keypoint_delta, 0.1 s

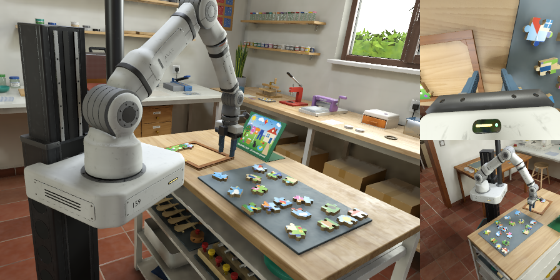R 102 440 1201, -1 100 0, 69 1 -72, 51. Base. Camera 507, 2 31 95, 100 -8 0

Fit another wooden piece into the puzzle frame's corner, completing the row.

R548500449502500502500499500 B500500500
